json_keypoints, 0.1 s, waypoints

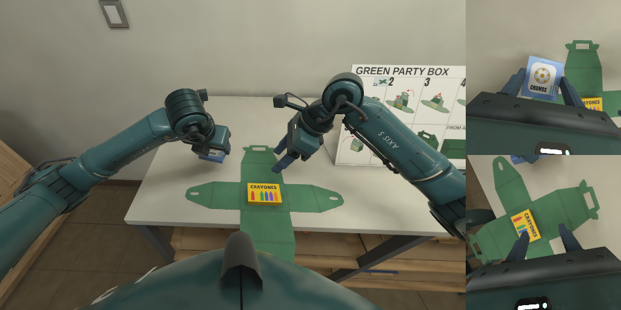R 441 -105 960, 7 39 -92, 98 -20 0, 59. L 484 68 956, 50 -12 -86, -24 -97 -1, 69. Base. Head 2 45. Camera 111 3 1301, 71 2 -71, 3 -100 0
{"right": {"points": [431.8, -151.6, 1070.5, 401.9, -97.5, 960.3, 479.5, -113.1, 960.0]}, "left": {"points": [423.8, 81.6, 1059.0, 473.1, 24.5, 955.6, 494.3, 110.8, 956.3]}, "base": [0.0, 0.0, 0.000], "head": [0.032, 0.785]}

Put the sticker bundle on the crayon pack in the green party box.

{"right": {"points": [474.5, -152.9, 1073.5, 446.0, -108.8, 959.9, 516.0, -119.1, 960.4]}, "left": {"points": [394.8, 38.4, 1059.1, 447.0, -12.1, 955.6, 463.0, 65.5, 956.2]}, "base": [0.0, 0.0, 0.001], "head": [0.022, 0.781]}
